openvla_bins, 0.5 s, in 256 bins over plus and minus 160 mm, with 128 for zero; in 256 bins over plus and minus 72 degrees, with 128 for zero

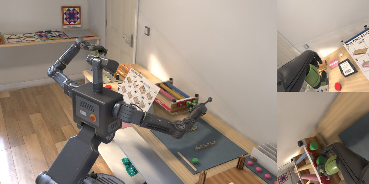R 379 91 2062, -49 -42 77, 41 67 62, 26, tips 15 26 124, 24 67 125, 7 67 125, -10 43 56, -22 41 51. L -277 -271 2151, 28 72 63, -74 58 -33, 16, tips 17 -26 107, 17 -69 108, 6 -44 74, -10 -40 66, -22 -39 60. Base. Camera 1857, 6 -90 -44

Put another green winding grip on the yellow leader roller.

129 130 126 128 128 128 78 126 107 134 130 141 131 129 139 131 128 128 128 128 128 128 128 128 128 128 128 128 42 128 128 128 128 128 128 128 128 128 128 128 128 128 128 128 128 128 128
